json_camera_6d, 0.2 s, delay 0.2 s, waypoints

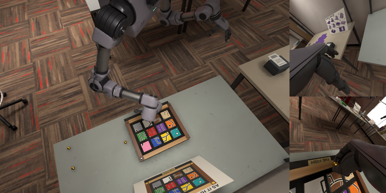R 51 93 1041, 4 49 87, 35 -82 45, 11, tips 14 32 125, 21 59 126, 5 58 125, -12 42 59, -27 39 54. L 485 -391 1062, 4 49 87, -94 -27 20, 96, tips 15 12 123, 26 -105 124, 5 -106 125, -16 -106 122, -40 -102 103. Base. Camera 1031, -5 -49 -87
{"right": {"position": [0.051, 0.093, 1.041], "rotation": [-0.938, -0.285, 0.199, 0.346, -0.823, 0.451], "gripper": 0.011, "thumb": [0.014, 0.032, 0.125], "index": [0.021, 0.059, 0.126], "middle": [0.005, 0.058, 0.125], "ring": [-0.012, 0.042, 0.059], "little": [-0.027, 0.039, 0.054]}, "left": {"position": [0.485, -0.391, 1.062], "rotation": [-0.335, 0.828, -0.450, -0.941, -0.271, 0.201], "gripper": 0.096, "thumb": [0.015, 0.012, 0.123], "index": [0.026, -0.105, 0.124], "middle": [0.005, -0.106, 0.125], "ring": [-0.016, -0.106, 0.122], "little": [-0.040, -0.102, 0.103]}, "base": [0.000, 0.000, 0.000]}

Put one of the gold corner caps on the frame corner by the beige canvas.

{"right": {"position": [0.146, 0.047, 1.062], "rotation": [-0.757, -0.550, 0.353, 0.652, -0.674, 0.347], "gripper": 0.000, "thumb": [0.016, 0.040, 0.123], "index": [0.021, 0.054, 0.124], "middle": [0.005, 0.056, 0.125], "ring": [-0.011, 0.041, 0.059], "little": [-0.027, 0.039, 0.054]}, "left": {"position": [0.485, -0.391, 1.062], "rotation": [-0.344, 0.824, -0.450, -0.938, -0.279, 0.205], "gripper": 0.096, "thumb": [0.015, 0.012, 0.123], "index": [0.026, -0.105, 0.124], "middle": [0.005, -0.106, 0.125], "ring": [-0.016, -0.106, 0.122], "little": [-0.040, -0.102, 0.103]}, "base": [0.000, 0.001, 0.000]}
